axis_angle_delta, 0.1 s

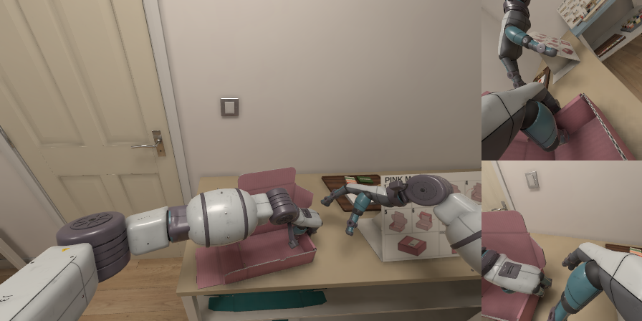R 634 -406 948, -6 56 -82, 100 1 -7, 119, tips 22 -13 151, 30 128 154, 6 130 155. L 651 -302 842, 25 -4 -97, -16 98 -8, 9, tips 21 -38 153, 31 -66 155, 7 -68 154. Base. Camera 210 -12 1455, 85 -11 -52, -13 -99 0

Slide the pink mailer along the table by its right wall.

right position: -1.4 -0.1 0.5; rotation: -0.91 0.24 0.34 8.6; thumb: -0.1 0.0 0.0; index: 0.0 0.1 0.0
left position: -0.5 0.2 1.9; gripper: 2.6; thumb: 0.0 0.8 -0.1; index: -0.1 -1.4 -0.1; middle: 0.0 -1.2 0.0
base: 0.0 0.0 0.0
